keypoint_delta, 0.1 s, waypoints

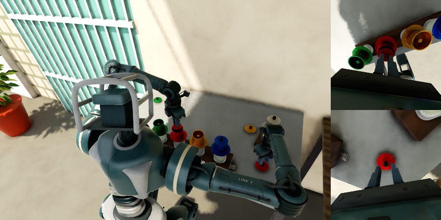R 363 909 570, -1 100 -1, 95 1 30, 28. L -38 743 711, 1 100 0, 49 0 -87, 11. Base. Camera 964, -9 67 74, 99 13 0

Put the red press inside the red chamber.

R500504499500500503500500501 L500510500498500504502500496 B500501500
